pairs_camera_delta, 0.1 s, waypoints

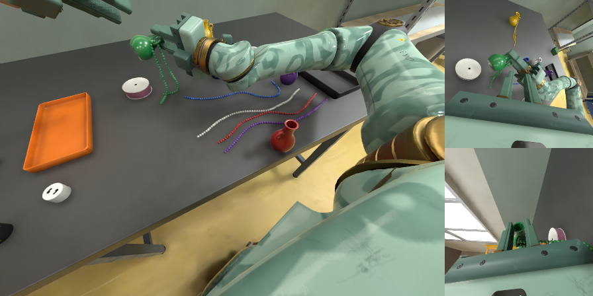R -145 -261 350, -85 -47 23, 7 34 94, 22. L -170 -224 237, 46 -24 85, 87 -9 -49, 22. Camera 271, 0 -55 -83

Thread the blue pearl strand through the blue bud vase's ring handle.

R: position x=-10 y=-33 z=+22 rotation rx=+7.0 ry=+10.3 rz=-0.9 grip=-22 | L: position x=-20 y=+35 z=-47 rotation rx=-0.3 ry=+0.0 rz=+0.8
